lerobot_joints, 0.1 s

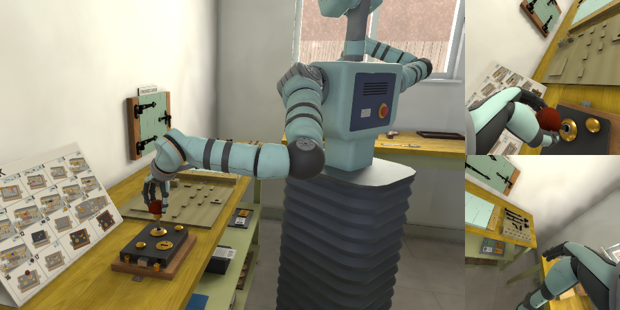R joints -13 98 41 114 122 -94 55, 365 -424 416, 0 0 -100, 100 0 0, 81, tips 13 -10 103, 18 89 104, 3 90 105. L joints -48 40 52 104 102 -73 -12, 112 628 118, 0 0 -100, -98 -18 0, 40, tips 12 -11 104, 20 -63 105, 5 -63 105. Torso joints 391. Base. Camera -632 953 478, 77 -59 -27, -60 -80 2
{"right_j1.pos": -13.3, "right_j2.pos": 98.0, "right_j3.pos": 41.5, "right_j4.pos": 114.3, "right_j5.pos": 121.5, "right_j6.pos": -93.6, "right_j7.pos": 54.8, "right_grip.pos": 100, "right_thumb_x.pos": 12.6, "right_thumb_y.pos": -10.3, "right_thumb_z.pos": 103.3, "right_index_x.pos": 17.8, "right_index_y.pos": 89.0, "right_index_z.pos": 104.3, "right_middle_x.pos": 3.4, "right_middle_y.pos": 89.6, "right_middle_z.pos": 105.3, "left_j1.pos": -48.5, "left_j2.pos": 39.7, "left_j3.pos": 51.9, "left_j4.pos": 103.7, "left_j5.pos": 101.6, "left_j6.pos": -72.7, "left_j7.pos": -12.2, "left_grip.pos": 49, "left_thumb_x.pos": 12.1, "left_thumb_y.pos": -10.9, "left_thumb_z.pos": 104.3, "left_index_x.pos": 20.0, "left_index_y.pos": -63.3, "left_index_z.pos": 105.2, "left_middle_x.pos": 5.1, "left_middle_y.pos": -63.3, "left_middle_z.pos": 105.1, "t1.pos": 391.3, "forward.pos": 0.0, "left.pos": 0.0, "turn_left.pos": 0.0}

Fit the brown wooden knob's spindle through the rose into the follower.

{"right_j1.pos": -13.3, "right_j2.pos": 98.0, "right_j3.pos": 41.4, "right_j4.pos": 114.3, "right_j5.pos": 121.5, "right_j6.pos": -93.6, "right_j7.pos": 54.7, "right_grip.pos": 100, "right_thumb_x.pos": 12.6, "right_thumb_y.pos": -10.3, "right_thumb_z.pos": 103.3, "right_index_x.pos": 17.8, "right_index_y.pos": 89.0, "right_index_z.pos": 104.3, "right_middle_x.pos": 3.4, "right_middle_y.pos": 89.6, "right_middle_z.pos": 105.3, "left_j1.pos": -48.5, "left_j2.pos": 39.8, "left_j3.pos": 52.0, "left_j4.pos": 103.7, "left_j5.pos": 101.7, "left_j6.pos": -72.7, "left_j7.pos": -12.2, "left_grip.pos": 31, "left_thumb_x.pos": 14.0, "left_thumb_y.pos": -25.0, "left_thumb_z.pos": 102.3, "left_index_x.pos": 19.1, "left_index_y.pos": -56.0, "left_index_z.pos": 104.1, "left_middle_x.pos": 5.1, "left_middle_y.pos": -55.8, "left_middle_z.pos": 103.2, "t1.pos": 391.4, "forward.pos": -0.1, "left.pos": -0.2, "turn_left.pos": 0.0}
